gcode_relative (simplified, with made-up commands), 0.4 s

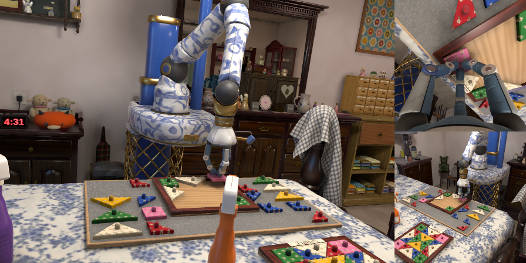R 416 68 61, 1 0 -100, 48 -88 0, 7, tips 0 -11 146, 10 6 146, -10 5 146. Base. Camera 1343 -388 388, -91 36 -20, 35 93 10

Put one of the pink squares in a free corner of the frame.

G91 G1 X0.4 Y-0.8 Z-4.6 A0.0 B0.0 C1.7 S0.0
